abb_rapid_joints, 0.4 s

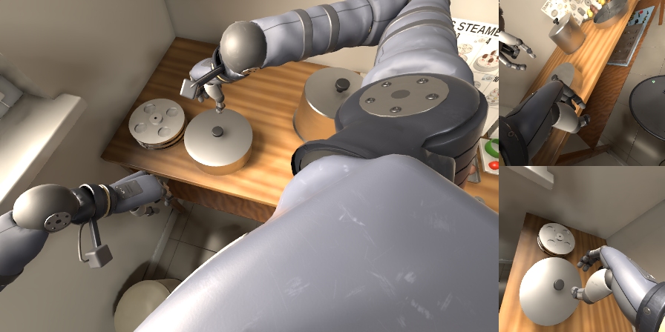R joints 58 72 -68 140 43 -77 69, 424 -243 1083, 0 0 -100, 100 0 0, 42, tips 15 18 124, 24 75 125, 7 75 125, -10 40 66, -21 39 60. L joints 57 38 -82 122 71 -57 -17, 340 6 992, 0 0 -100, 9 100 0, 6, tips 15 -32 124, 16 -62 126, 7 -44 74, -10 -40 66, -21 -39 59. Torso joints 830. Base. Head -45 65. Camera 93 -43 1519, 30 -30 -91, -71 -71 0
T_ROB_R: MoveAbsJ [57.7,71.9,-67.6,140.0,43.0,-77.3,69.2], vmax, fine, tool0;
T_ROB_R: g_MoveTo 42.3;
T_ROB_R: Set_thumb [14.6,18.0,124.4];
T_ROB_R: Set_index [24.1,75.4,125.3];
T_ROB_R: Set_middle [6.6,75.2,125.3];
T_ROB_R: Set_ring [-9.8,40.1,66.2];
T_ROB_R: Set_little [-21.0,38.7,59.8];
T_ROB_L: MoveAbsJ [56.6,38.0,-81.7,121.6,71.5,-56.7,-17.2], vmax, fine, tool0;
T_ROB_L: g_MoveTo 5.6;
T_ROB_L: Set_thumb [14.7,-32.2,124.1];
T_ROB_L: Set_index [15.6,-61.9,125.5];
T_ROB_L: Set_middle [6.6,-43.7,74.1];
T_ROB_L: Set_ring [-10.0,-40.3,65.7];
T_ROB_L: Set_little [-21.0,-39.2,59.2];
Set_torso [829.8];
Set_base [0.0,0.0,0.0];
Set_head [-45.1,65.0];

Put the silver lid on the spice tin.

Stop;
